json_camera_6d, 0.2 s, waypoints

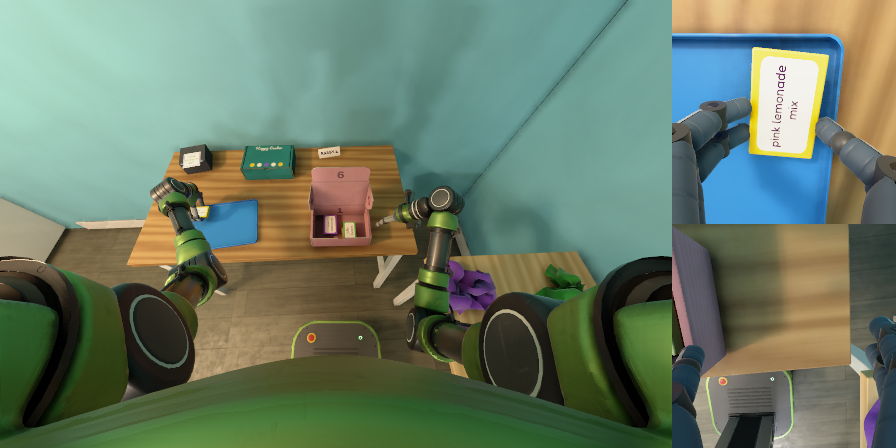R 233 -2 834, -1 26 96, 100 -2 2, 126, tips 0 -75 145, 12 74 147, -12 74 146. L -575 -55 949, -14 49 86, -7 -87 48, 49, tips 0 33 145, 12 -33 146, -12 -33 146. Base. Head 0 61. Camera 848, 0 -49 -87
{"right": {"position": [0.233, -0.002, 0.834], "rotation": [-0.028, -0.964, 0.263, 1.000, -0.025, 0.016], "gripper": 0.126, "thumb": [0.000, -0.075, 0.145], "index": [0.012, 0.074, 0.147], "middle": [-0.012, 0.074, 0.146]}, "left": {"position": [-0.575, -0.055, 0.949], "rotation": [-0.987, -0.012, -0.158, -0.067, -0.873, 0.483], "gripper": 0.049, "thumb": [0.000, 0.033, 0.145], "index": [0.012, -0.033, 0.146], "middle": [-0.012, -0.033, 0.146]}, "base": [0.000, 0.000, 0.000], "head": [0.000, 1.060]}

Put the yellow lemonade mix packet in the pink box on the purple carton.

{"right": {"position": [0.233, -0.002, 0.834], "rotation": [-0.028, -0.964, 0.263, 1.000, -0.025, 0.016], "gripper": 0.126, "thumb": [0.000, -0.076, 0.146], "index": [0.012, 0.074, 0.147], "middle": [-0.012, 0.074, 0.146]}, "left": {"position": [-0.575, -0.056, 0.947], "rotation": [-0.987, -0.012, -0.157, -0.066, -0.872, 0.485], "gripper": 0.035, "thumb": [0.000, 0.023, 0.142], "index": [0.012, -0.023, 0.144], "middle": [-0.012, -0.023, 0.145]}, "base": [0.000, 0.000, 0.000], "head": [-0.003, 1.060]}
